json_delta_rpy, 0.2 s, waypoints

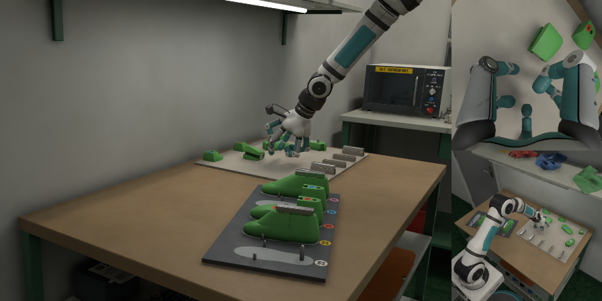R 755 19 47, 49 -3 -87, -25 -96 -11, 52, tips 0 -34 144, 26 -8 108, 25 33 148, -16 22 108, -26 -9 109. Base. Camera 135 1314 385, 52 -82 -23, -84 -54 3

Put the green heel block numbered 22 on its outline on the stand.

{"arm": {"grip": 0.34, "thumb": {"thumb_x": 0.0, "thumb_y": -0.3, "thumb_z": -0.4}, "index": {"index_x": -0.2, "index_y": 0.2, "index_z": 0.7}, "middle": {"middle_x": 1.0, "middle_y": 2.0, "middle_z": -1.0}, "ring": {"ring_x": -0.1, "ring_y": 0.1, "ring_z": -0.1}, "little": {"little_x": 0.4, "little_y": 0.1, "little_z": 0.4}}, "base": {"forward": -0.1, "left": -0.1, "turn_left": 0.0}}
